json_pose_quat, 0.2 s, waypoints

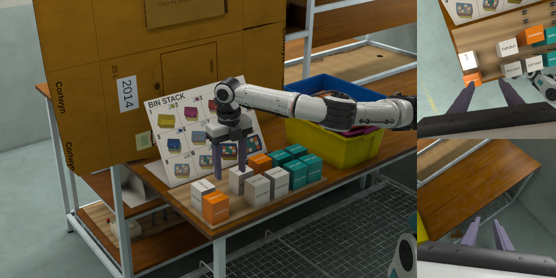R 425 -327 1209, 45 9 -89, -20 -96 -20, 38. L 34 739 1056, 1 -2 -100, 40 -92 3, 70. Base. Camera -1343 894 1869, 89 -6 -45, -8 -100 -2
{"right": {"position": [0.425, -0.327, 1.209], "rotation": [0.076, -0.965, 0.122, -0.221], "gripper": 0.038}, "left": {"position": [0.034, 0.739, 1.056], "rotation": [0.013, 0.979, 0.205, 0.005], "gripper": 0.070}, "base": [0.000, 0.000, 0.000]}

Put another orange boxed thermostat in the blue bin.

{"left": {"position": [0.013, 0.772, 1.030], "rotation": [0.003, 0.968, 0.252, -0.002]}}
